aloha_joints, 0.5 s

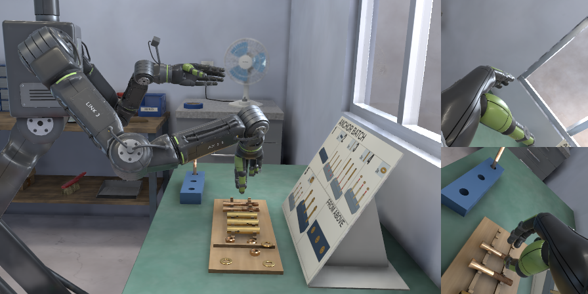R joints 36 28 -15 76 68 -91 -64, 518 -239 72, 0 1 -100, 25 97 1, 22, tips 15 28 124, 24 65 125, 6 65 126, -10 40 66, -22 39 60. L joints 33 29 -44 135 -18 -75 135, 505 74 355, 73 -67 -10, -68 -73 -5, 96, tips 15 12 123, 21 -106 124, 4 -106 125, -13 -107 122, -28 -104 102. Torso joints 440. Base. Camera 186 -1312 441, 24 94 -23, 97 -24 2
[0.584, 0.500, -0.772, 2.356, -0.313, -1.309, 2.354, 1.00, 0.015, 0.012, 0.123, 0.021, -0.106, 0.124, 0.004, -0.106, 0.125, -0.013, -0.107, 0.122, -0.028, -0.104, 0.102, 0.624, 0.493, -0.255, 1.331, 1.179, -1.594, -1.110, 0.23, 0.015, 0.028, 0.124, 0.024, 0.065, 0.125, 0.006, 0.065, 0.126, -0.010, 0.040, 0.066, -0.022, 0.039, 0.060, 0.440, 0.000, 0.000, 0.000]

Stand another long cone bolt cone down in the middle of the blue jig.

[0.584, 0.500, -0.772, 2.357, -0.313, -1.309, 2.354, 1.00, 0.015, 0.012, 0.123, 0.021, -0.106, 0.124, 0.004, -0.106, 0.125, -0.013, -0.107, 0.122, -0.028, -0.104, 0.102, 0.591, 0.471, -0.270, 1.250, 1.164, -1.526, -1.185, 0.23, 0.015, 0.029, 0.125, 0.024, 0.065, 0.125, 0.007, 0.065, 0.125, -0.010, 0.040, 0.066, -0.021, 0.039, 0.060, 0.440, 0.000, 0.000, 0.000]
